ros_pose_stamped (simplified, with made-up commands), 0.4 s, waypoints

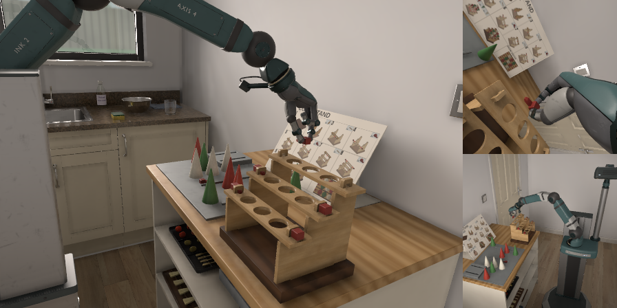R -155 -663 275, -31 -6 -95, 7 -100 4, 6, tips 16 31 124, 16 61 125, 6 44 67. Base. Camera -744 -129 473, 83 -46 -31, -48 -88 4
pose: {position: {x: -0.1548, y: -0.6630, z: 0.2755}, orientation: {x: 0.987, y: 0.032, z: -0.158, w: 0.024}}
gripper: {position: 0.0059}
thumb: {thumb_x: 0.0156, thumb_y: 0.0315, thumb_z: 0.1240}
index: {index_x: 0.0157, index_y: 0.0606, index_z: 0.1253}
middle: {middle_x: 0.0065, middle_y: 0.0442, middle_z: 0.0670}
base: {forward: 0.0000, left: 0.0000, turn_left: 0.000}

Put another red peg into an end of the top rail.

pose: {position: {x: -0.1488, y: -0.6631, z: 0.2763}, orientation: {x: 0.986, y: 0.032, z: -0.161, w: 0.024}}
gripper: {position: 0.0000}
thumb: {thumb_x: 0.0153, thumb_y: 0.0363, thumb_z: 0.1226}
index: {index_x: 0.0164, index_y: 0.0556, index_z: 0.1239}
middle: {middle_x: 0.0064, middle_y: 0.0441, middle_z: 0.0668}
base: {forward: -0.0322, left: 0.0001, turn_left: -0.007}
